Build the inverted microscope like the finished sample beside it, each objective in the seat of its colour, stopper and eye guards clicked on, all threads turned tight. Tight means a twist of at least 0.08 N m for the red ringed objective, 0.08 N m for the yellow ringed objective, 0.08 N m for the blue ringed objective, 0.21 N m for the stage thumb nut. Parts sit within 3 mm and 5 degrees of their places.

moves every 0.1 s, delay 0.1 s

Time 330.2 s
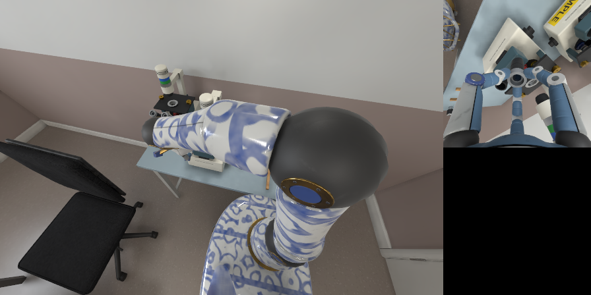C555 R468622342513588546505453588026t500479645i518510646m482511645e521530274

R500501500t500506498i492495497m508495497
R501501500t500499500i500500501m500501500
Ri501501500m499501500
Rt500499499i501501499
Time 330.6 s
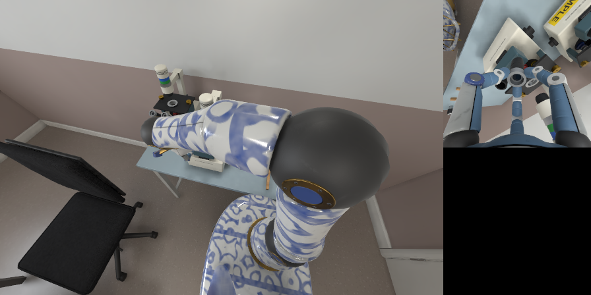C556 R468621342513588546505453588030t500477646i519511647m480511646e522530273

Rt500499499i501501499m499501499
Rt500495500i506503500m495503500
Rt500492501i508505501m492504501
Rt500493501i506504501m494503501
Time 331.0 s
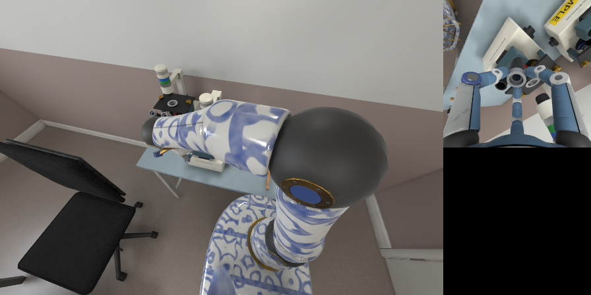C556 R468622342513588546505453588037t500473646i523513646m477513645e521530274

Rt500497501m497502501
hold
hold
R499494497
R500488494500502501500
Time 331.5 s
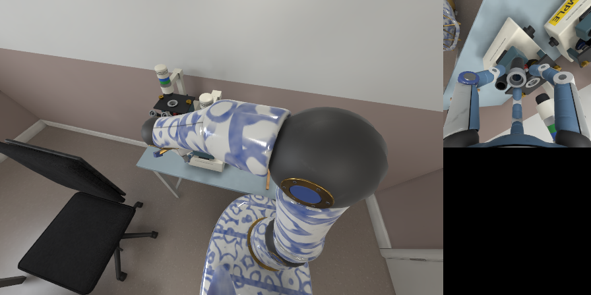C556 R468622341513588546505453588047t500468647i528516647m473516646e521530274

R505486493500508504500
R511487494499515507500t500499500i501501500m499501500
R518494498498522510500
R524500503497527513500t500499500
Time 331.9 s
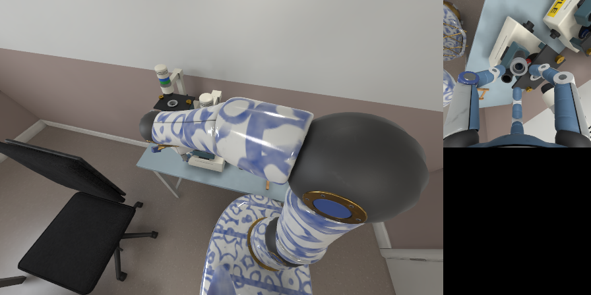C556 R473616339513590542528456585049t500468647i528517647m472517646e526529270

R526503505497529514500m499500500
R527503505497529513500
R527503505497530512500
R526503505497530512500
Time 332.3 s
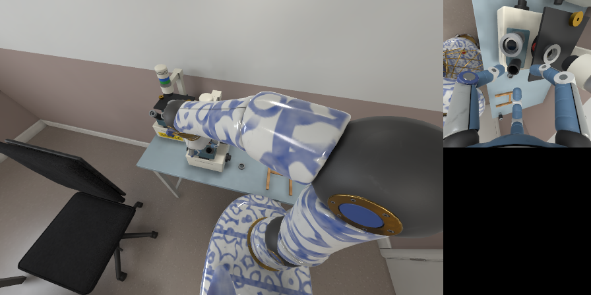C556 R483617340511593534566467568050t500467647i528517647m471517646e531528268

R526503505497530511500
R526503504497530510500
R526504504497531509500
R527503505496531509500
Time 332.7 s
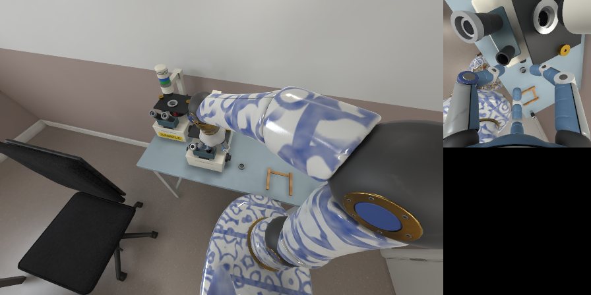C556 R494619342509596525594484531050t500467647i528517647m471517646e534528266

R527503505496531508500
R526503505496531507500
R526504505495531506500
R526504505495531506500
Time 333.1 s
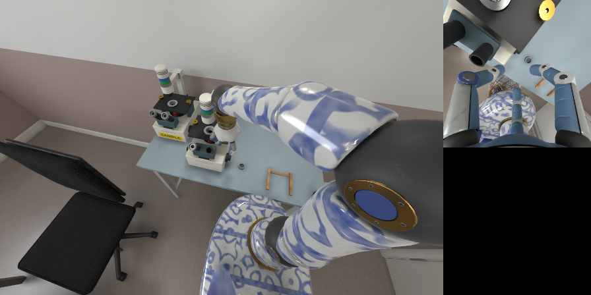C556 R508621344506599514598497478050t500467647i528517647m471517646e536528267

R526503505495531505500
R526503504495531504500
R525506504495530503500
R523510504496527503500
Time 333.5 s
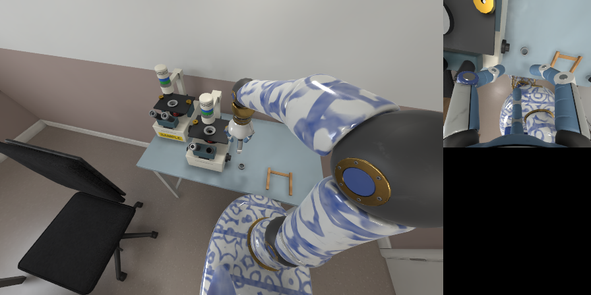C556 R518623345503600505580501440050t500467647i528517647m471517646e537528269

R518519504497521503500
R513530502497515502500
R507541501499508500500e488505521
R502547501500503500500
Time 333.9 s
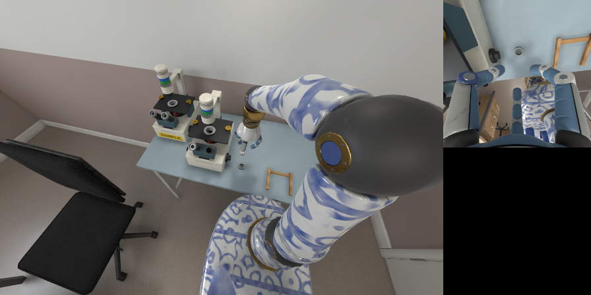C556 R525633346500600500559500419050t500467647i528517647m471517646e535529276

R500549500
R501548500
R500541499
R500532499501500500500
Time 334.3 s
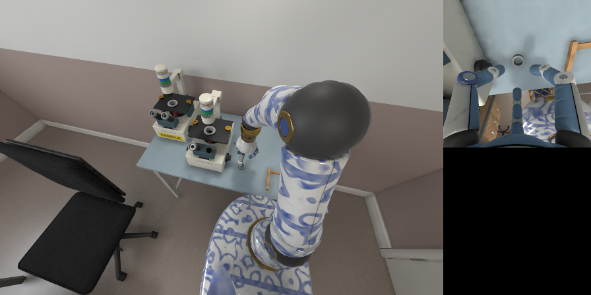C556 R525655346500600499558499419050t500467647i528517647m471517646e529533288

R500520499
R500510500
R500505500
R500503500
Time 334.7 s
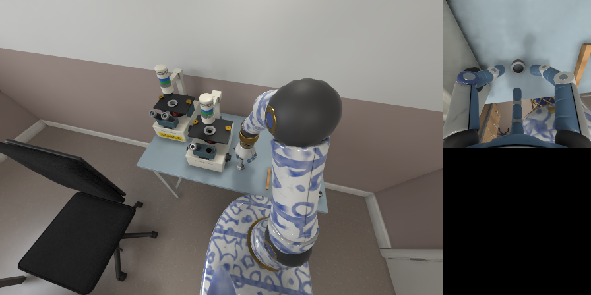C556 R525663346500600500558500419050t500467647i528517647m471517646e526537296

hold
R500500500
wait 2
R501507499
R501514498
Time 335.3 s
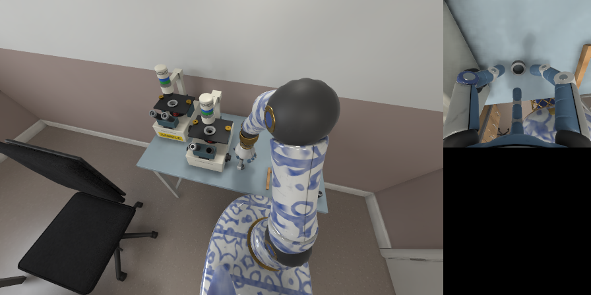C556 R525664346500600500558500419050t500467647i528517647m471517646e526537297

R501518498
R501519498t500502500i498499500m502499500
R501515499t500506498i494496498m506497498
R500509500t500501500i499499500m502499500
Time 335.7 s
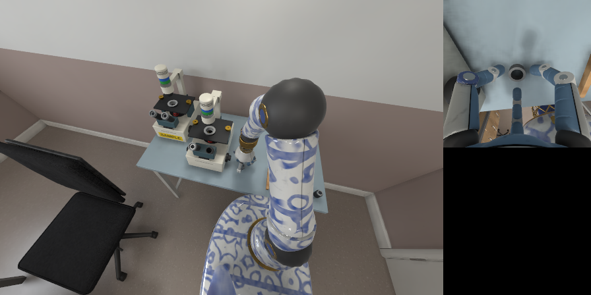C556 R525671345500600500558500419049t500468647i528517647m472516646e525540301

R500504500
hold
hold
Rt500503500i498499500m502499500
Rt500505500i496497500m504498500
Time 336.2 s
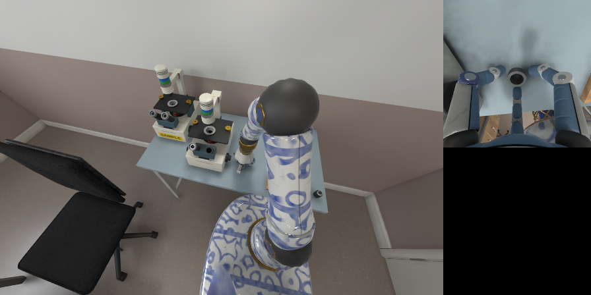C556 R525674345500600500558500419045t500469647i527516647m474515646e525541303

Rt500505500i496497500m504498500
Rt500505500i496497500m504498500
Rt500505500i495498500m504498500
Rt500505500i495498500m504498500
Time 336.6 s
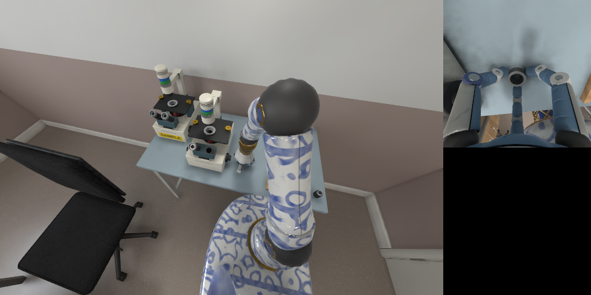C556 R525674345500600500558500419035t500475647i523513647m478513646e525541303

Rt500505500i495498500m504497500
Rt500505498i494496497m506496497
Rt500514493i482489490m518489490
Rt500523487i472483481m528484481
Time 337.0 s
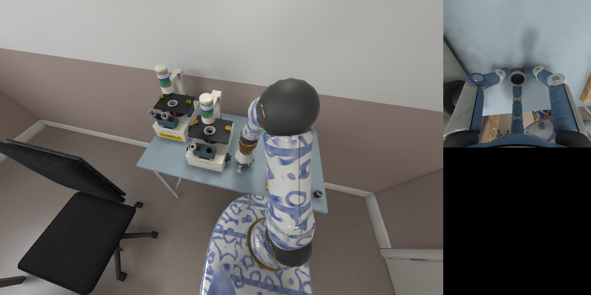C556 R525673345500600500558500419030t500478647i520512647m479512647e525541303

Rt500525486i470482479m530483480
Rt500524487
Rt500523487
hold
hold
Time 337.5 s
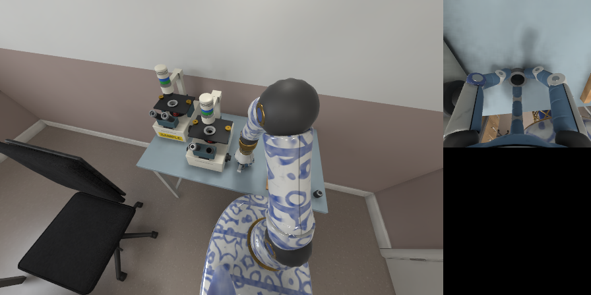C556 R525674345500600500558500419026t500480646i518511646m481511646e525541303

R500493500
R503486499500501500500
R512480494500503500500
R524478489500505500500
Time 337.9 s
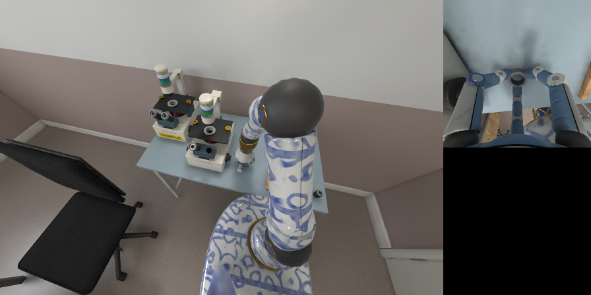C556 R527669345500600500557500418026t500480646i518511646m481511646e527538298

R536482484500508500500
R544488481500511499500
R547490479499512499500
R548490479499511500500
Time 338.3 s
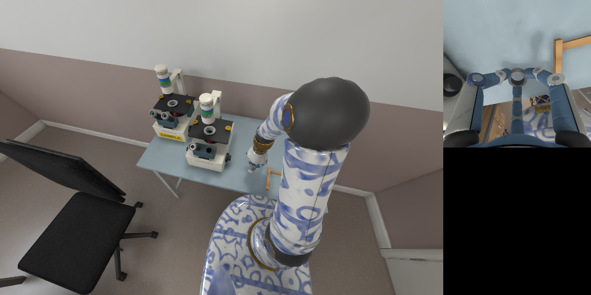C556 R540663339500600501548501412026t500480646i518511646m481511646e533534291

R548490479500511500500
R548490479500511499500
R548490479499511499500
R549490479499512499500
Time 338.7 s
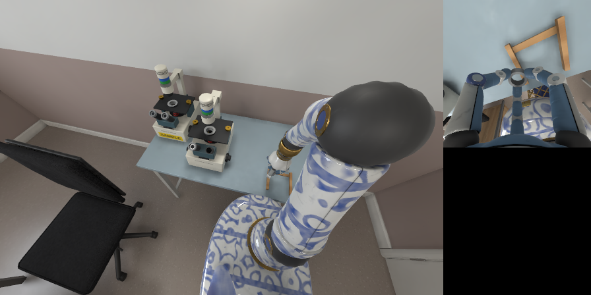C556 R561658329499600501532501405026t500480646i518511646m481511646e541531284

R549490480499512499500
R548490479499511499500
R548490479500511499500
R549490480500511499500m530484480
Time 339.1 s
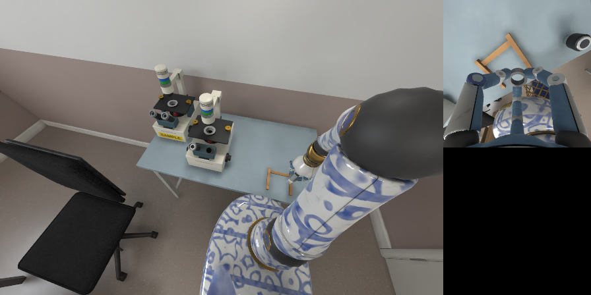C556 R582654319499600500515500401026t500480646i518511646m481511646e546530280

R548490480499511499500
R545492481499511499500
R535496485500508499500
R524502490500505499500
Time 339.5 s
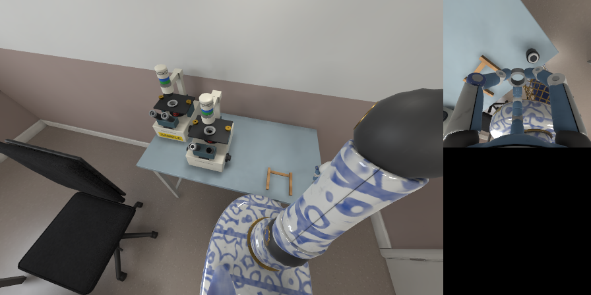C556 R603649310499600500498500400026t500480646i518511646m481512646e551531281

R513504495499503499500
R505505498
R501504500
R500503500
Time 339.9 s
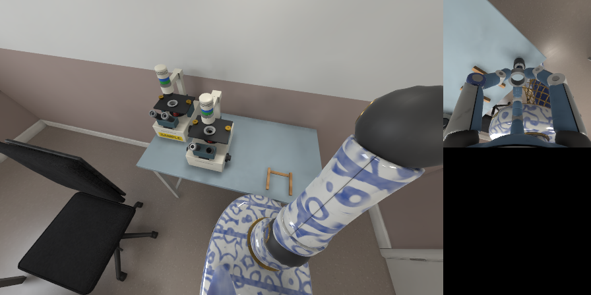C556 R610651307500600500493500400026t500480646i519511646m481512646e555532285

hold
hold
R500500500
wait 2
R499503499
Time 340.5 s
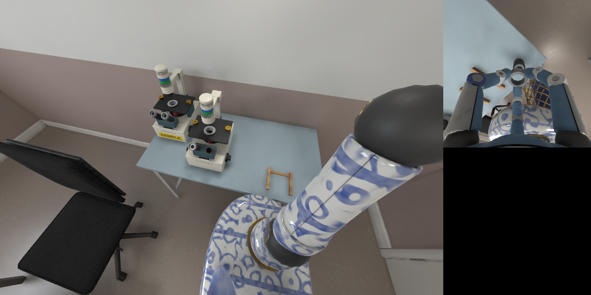C556 R610652307500600500493500400026t500480646i519511646m481512646e555533286

R499507499
R499512498
R499515497
R499515497
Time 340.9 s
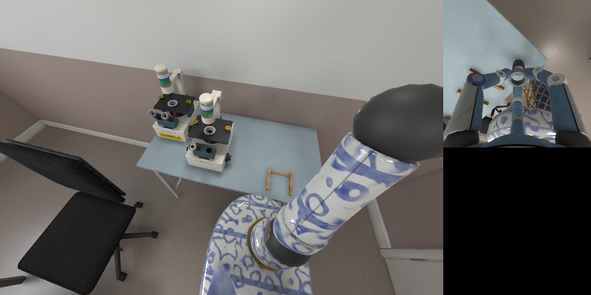C556 R609657306500600500493500400026t500480646i519511646m481512646e557534289

R500512498
R499509499
R499507500
R500505499
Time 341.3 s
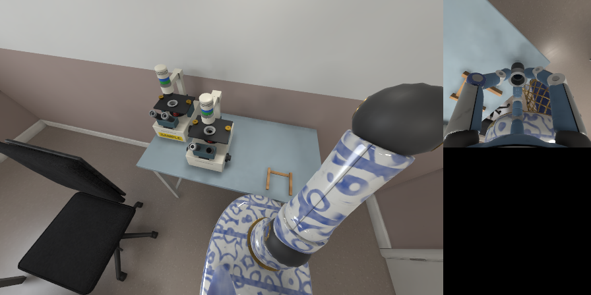C556 R609661306500600500493500400026t500480646i519511646m481512646e559536291

hold
R500501500
hold
hold
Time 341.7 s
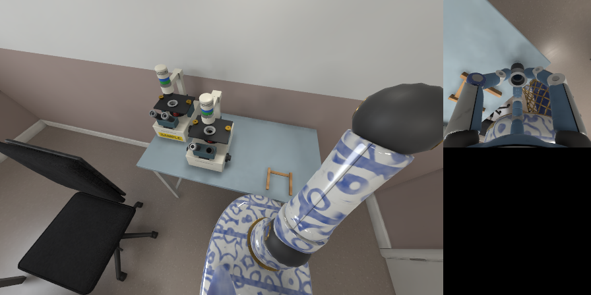C556 R609662306500600500493500400026t500480646i518511646m481512645e559536292

R500503500t500531480i462477466m539478468
R500504500t500532478i460476463m540477465
R500505500t500533478m541477464
R500507500
R500508500
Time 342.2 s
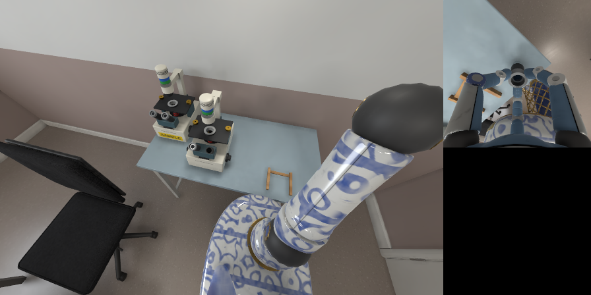C556 R609662306500600500493500400025t500481645i518511645m481512645e560536292

R500510500t500533477m540476465
R500511500
R500512500
hold
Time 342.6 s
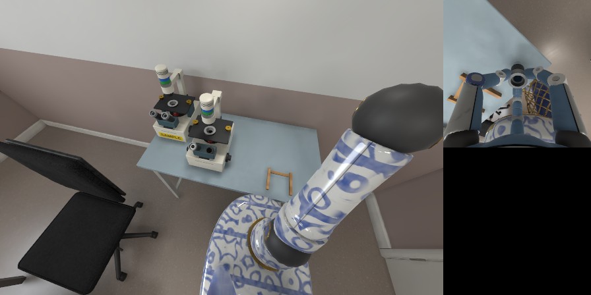C555 R610663306500600500493500400025t500481644i518511644m481511644e561536293

hold
R500508500t500531480i462477468m538477469
R500504500t500529483i464479472m536479473
R500497500t500527484i466480475m534480475
R500490500t500526486i468481477m533481477
R500484500t500525486i469481477m532482478
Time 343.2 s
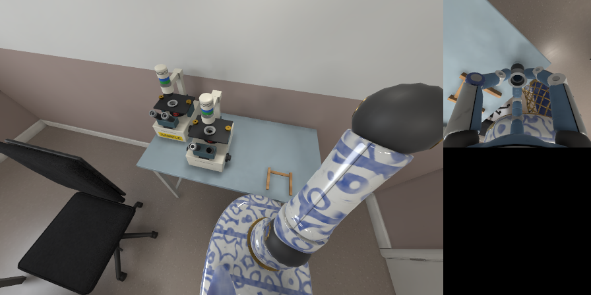C556 R609662306500600500493500400026t500480645i518511645m481511645e559536292

R500482499i469481478m531482479
R500487500t500525487i470482479m531483479
R500493500t500524487
R500496501i471482480m530483480
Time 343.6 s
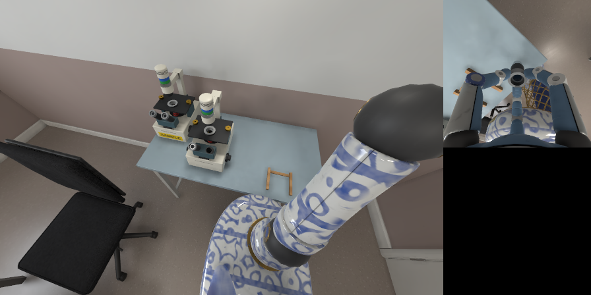C556 R609655305500600500493500400026t500480645i518511645m481511645e556533287

hold
R500499500
R500499500
R500499500
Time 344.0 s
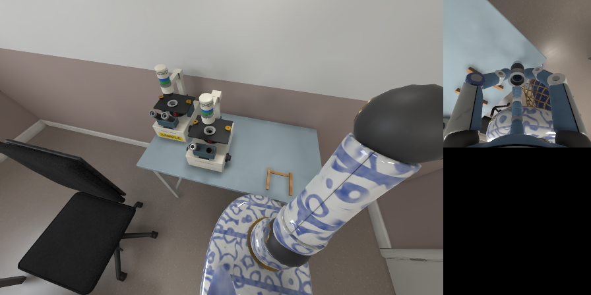C556 R609654306500600500493500400026t500480645i518511645m481511645e556533287

hold
hold
R493497501500496500500i472483481m529484481
R484494503500491500500
R471489505500482500500
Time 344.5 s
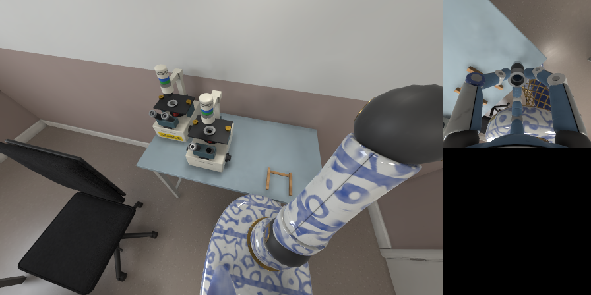C556 R608654306500600500495500400026t500480645i518511645m481511645e554533285

R461486508500475501500
R454483509500471501500
R451482510500469501500
R450482509500469501500
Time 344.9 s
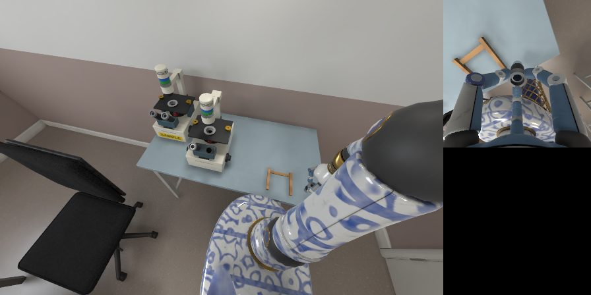C556 R592648309500600500529500404026t500480645i518511645m481511645e548528271

R450482509500469501500
R450482510500469501500
R450482510500469501500
R450482510500469501500
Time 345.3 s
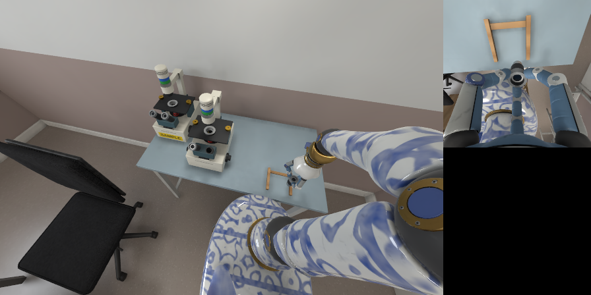C556 R570640314501600500570499429026t500480645i518511645m481511645e545527255

R450482509500468501500
R450482509501468500500
R450481510502469499500
R450481510503469498500
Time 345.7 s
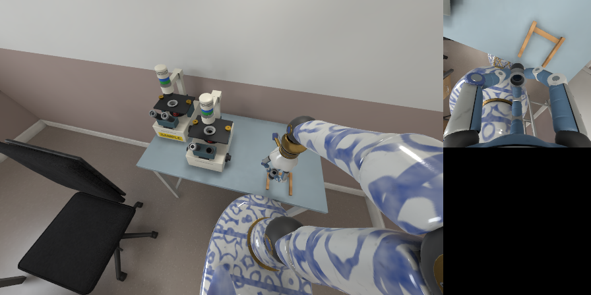C556 R546631319503600502597498475026t500480645i518511645m481511645e546528247

R450482510504469498500
R449482509505469497500
R449482509506468497500
R450482509505468496500
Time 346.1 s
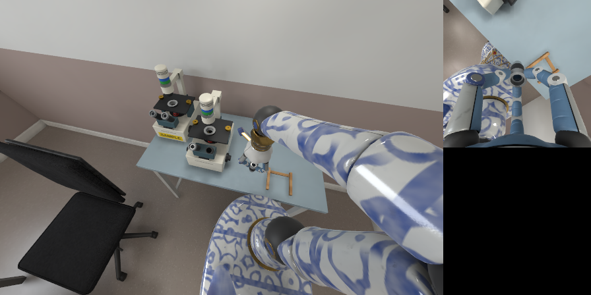C556 R527624323506599509598493516026t500480645i518511645m481511645e546528247

R450482510505469494500
R449482510505469493500
R449483509504470493500
R452483509504471493500
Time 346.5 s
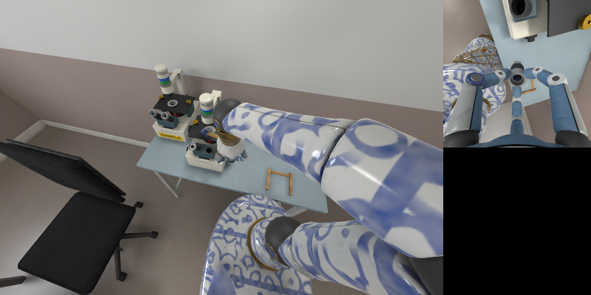C556 R505616327509598520579481559026t500480645i518511645m481511645e543527252

R455485509504472493500
R465490508503478494500
R476497507503485496500
R488501506502492498500
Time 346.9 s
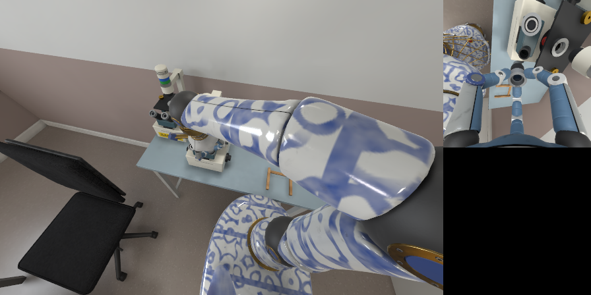C556 R486610332510595529547470583026t500480645i518511645m481511645e537527261

R497503504
R501503503500499501500
R501503501
hold
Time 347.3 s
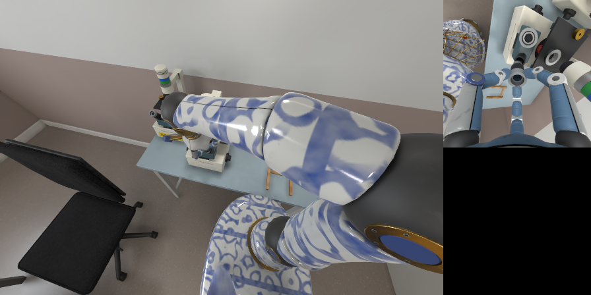C556 R483611334510595531540468586026t500480645i518511645m481511645e535527263

hold
hold
hold
R500500501
hold
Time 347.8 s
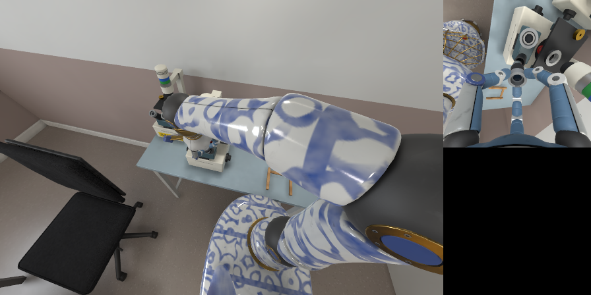C556 R483611334509595531540468586026t500480645i518511645m481511645e535527263

hold
hold
R501503502500500499500
R502507504
R502509505
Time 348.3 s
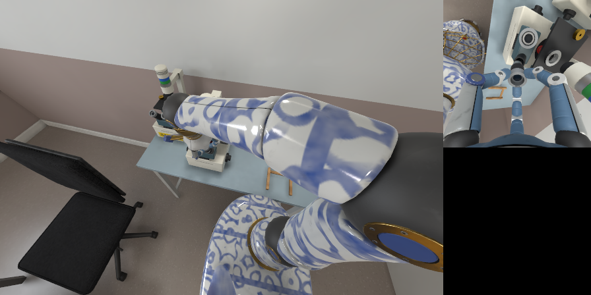C556 R483612334510595531540468586026t500480645i518511645m481511645e535527264

R502509505
R501507505501500500500
R501505504
R501503503
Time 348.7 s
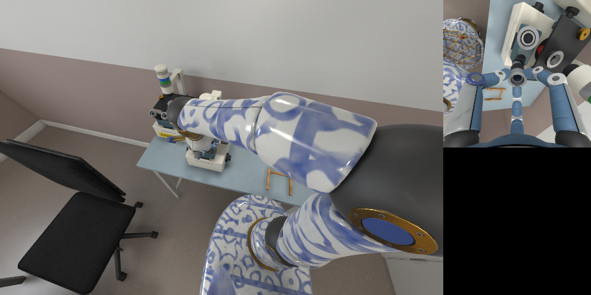C556 R484616337510594531540467586026t500480645i518511645m481511645e533528266

R501501503
R501499504501500499500
R501499503503500499500
R500503499507500499500
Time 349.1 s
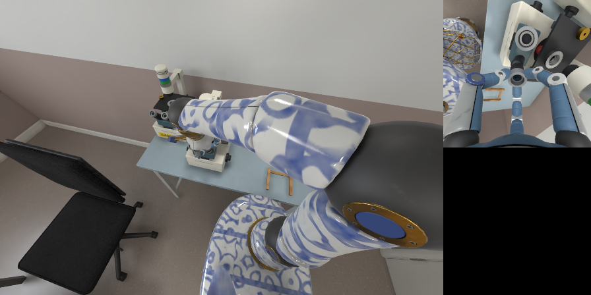C556 R484616338511594532540466585026t500480645i518511645m481511645e533528266

R500506494510500497500
R498506492511500497500
R498506493510500498500
R499503496506500499500
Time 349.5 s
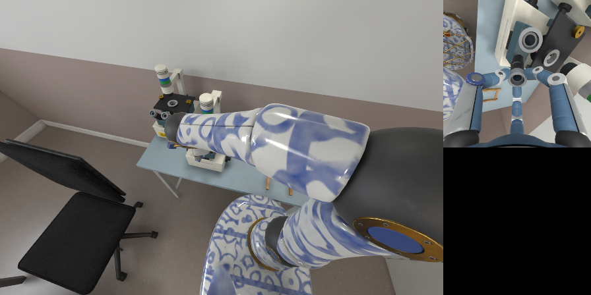C556 R484618337514589544538455580026t500480645i518511645m481511645e533527264

hold
hold
R501504502
R502507504
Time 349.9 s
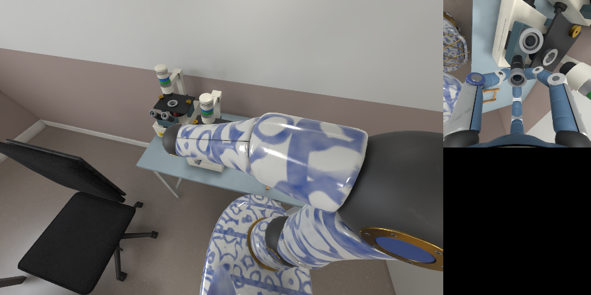C556 R483619336514586548538450578026t500480645i518511645m481511645e533528264

R502507505
R501506504
hold
hold
